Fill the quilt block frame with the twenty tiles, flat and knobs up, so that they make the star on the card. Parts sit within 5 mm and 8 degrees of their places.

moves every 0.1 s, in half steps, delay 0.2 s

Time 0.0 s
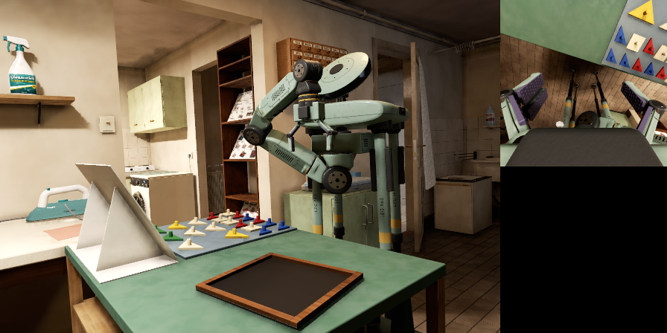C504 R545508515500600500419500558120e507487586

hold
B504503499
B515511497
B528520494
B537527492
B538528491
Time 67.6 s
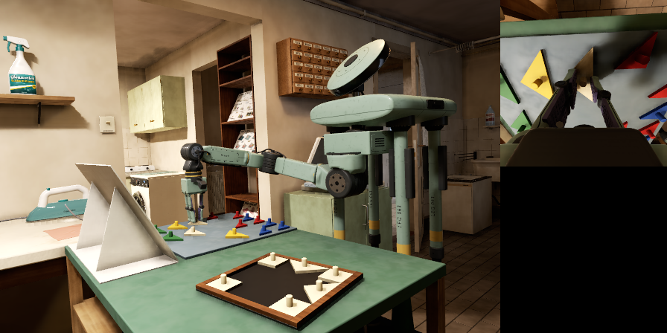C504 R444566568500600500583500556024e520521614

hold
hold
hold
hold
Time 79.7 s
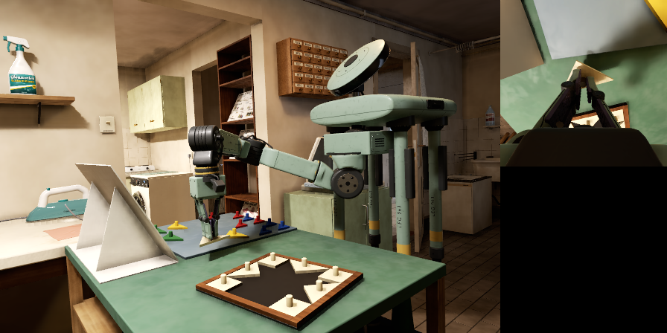C504 R470557470501600501590499543008e498506555

R546500382497578501500
R545500384499578502500
R547500385499578502500
R547500385499580502500
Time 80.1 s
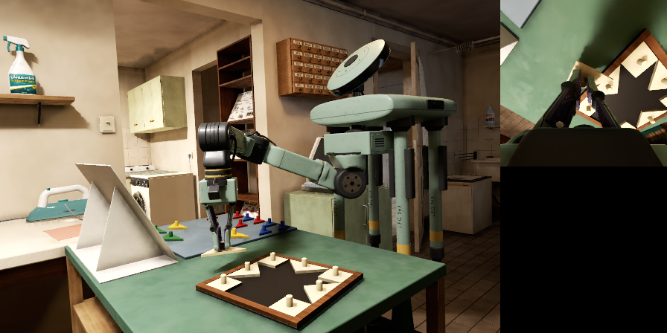C504 R480557446501600500599499487008e501504533

R543502388499576502500
R538506397499570502500
R532508414497558501500
R526512435497544501500
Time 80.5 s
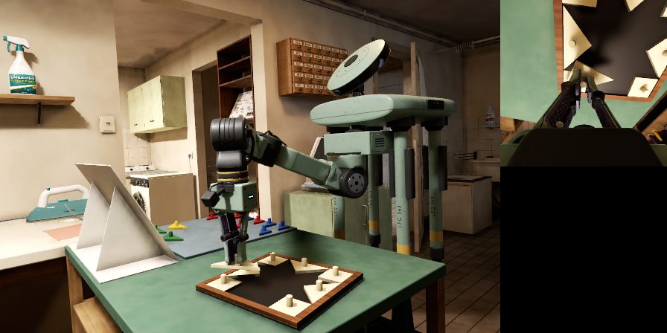C504 R490557421501600501576500435008e510505508

R514510462499526502500
R504506484
hold
hold
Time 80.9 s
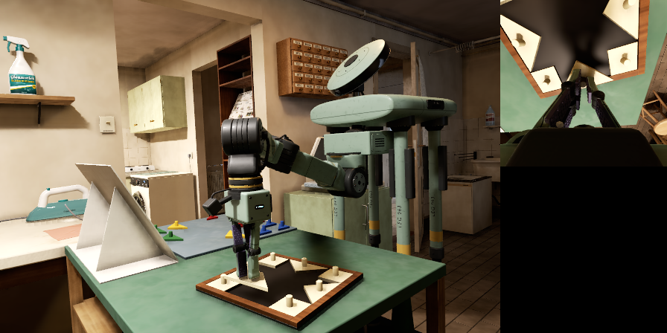C504 R495559407500600500551500414008e519509493

R500500500
hold
hold
hold
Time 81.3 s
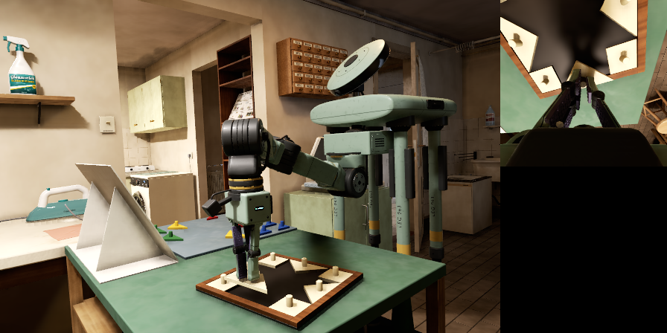C504 R495559407500600500551500414008e520510493

R500510500
R500520500
R500526500
R500524500
R500520500
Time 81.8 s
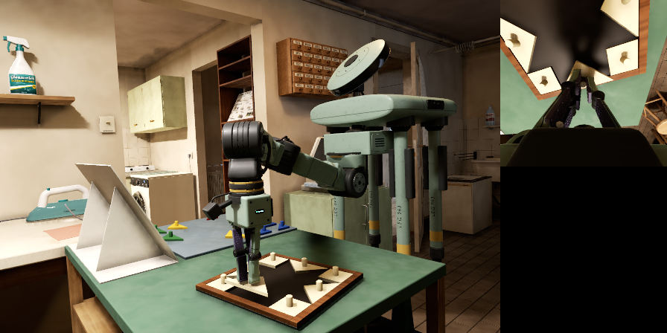C504 R495561406500600500551500414008e519510493

R500516500
R498510499
R499510497
R499510497
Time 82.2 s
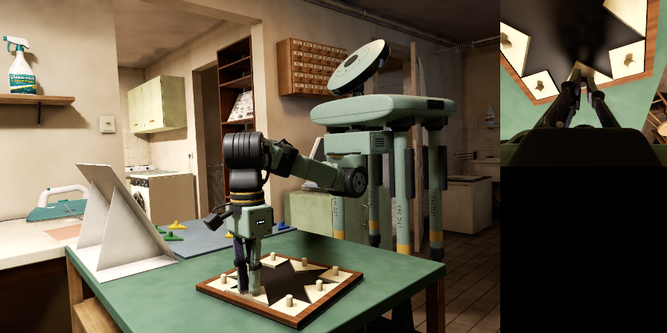C504 R495565406500600500551500414008e518512494

hold
hold
R500496500
R500484500
